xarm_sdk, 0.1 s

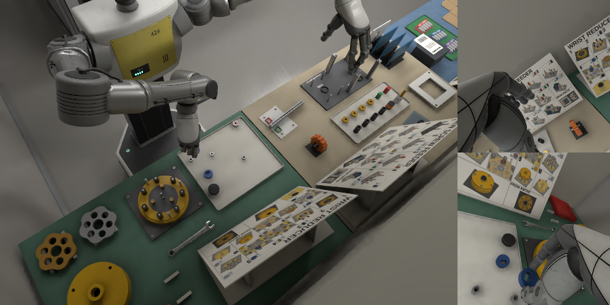R 474 -46 108, 0 0 -100, 82 -57 0, 16, tips 15 27 134, 17 72 136, 7 47 74, -11 44 66. L 591 382 405, 0 0 -100, -100 0 0, 104, tips 9 10 133, 25 -112 135, 7 -113 135, -11 -113 131. Base. Camera 915 -279 1025, -35 31 -88, 60 80 4
right.set_servo_cartesian([473.7, -46.1, 108.1, 179.8, 0.1, 54.9])
right.set_gripper_position(132)
right.move_thumb(14.8, 27.5, 134.2)
right.move_index(16.6, 72.3, 135.6)
right.move_middle(6.8, 47.2, 74.1)
right.move_ring(-10.8, 44.4, 66.1)
left.set_servo_cartesian([590.9, 382.0, 404.7, 179.9, -0.1, -90.0])
left.set_gripper_position(850)
left.move_thumb(8.8, 9.9, 133.1)
left.move_index(24.9, -112.5, 134.8)
left.move_middle(6.5, -112.6, 135.3)
left.move_ring(-11.3, -113.2, 131.3)
base.move(0.0, 0.0, 0.0)

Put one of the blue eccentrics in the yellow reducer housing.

right.set_servo_cartesian([484.7, -78.3, 108.1, 179.8, 0.1, 61.0])
right.set_gripper_position(13)
right.move_thumb(15.7, 33.8, 133.0)
right.move_index(17.2, 66.6, 134.4)
right.move_middle(6.7, 47.2, 74.0)
right.move_ring(-10.8, 43.9, 66.4)
left.set_servo_cartesian([591.0, 381.9, 404.6, 179.9, -0.1, -90.0])
base.move(0.0, -0.1, 0.0)
